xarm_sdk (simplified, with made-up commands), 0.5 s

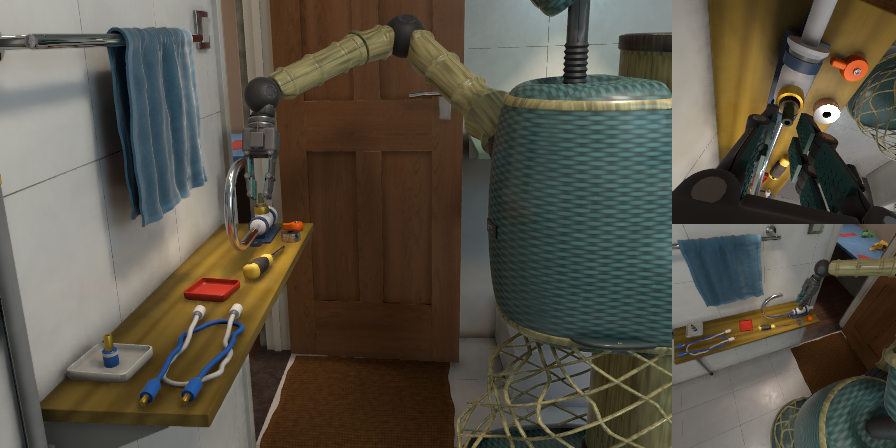R 675 -280 114, 7 37 -93, -99 16 -1, 24. Base. Camera 573 1246 457, -5 -96 -27, -100 6 -4
arm.set_servo_cartesian([674.8, -279.9, 114.5, -179.4, 22.0, -99.1])
arm.set_gripper_position(180)
base.move(0.0, 0.0, 0.0)

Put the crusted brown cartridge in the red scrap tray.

arm.set_servo_cartesian([674.4, -279.5, 112.7, -179.4, 22.0, -99.0])
arm.set_gripper_position(15)
